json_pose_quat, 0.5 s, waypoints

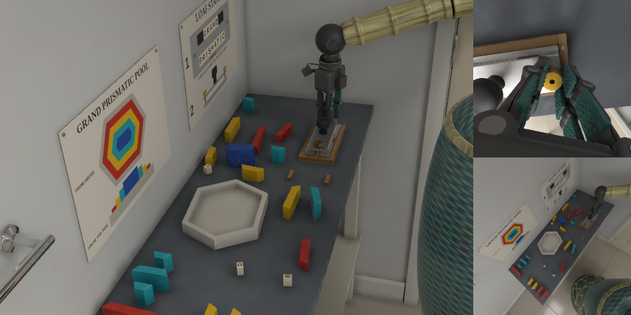R 706 -340 914, 0 0 -100, 0 -100 0, 20. Base. Camera -259 1017 1791, 60 -60 -52, -73 -68 -5
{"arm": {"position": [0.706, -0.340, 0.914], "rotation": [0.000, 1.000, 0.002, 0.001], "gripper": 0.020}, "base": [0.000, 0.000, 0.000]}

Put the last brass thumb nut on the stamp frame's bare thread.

{"arm": {"position": [0.706, -0.345, 0.912], "rotation": [0.000, 1.000, 0.002, 0.000], "gripper": 0.013}}
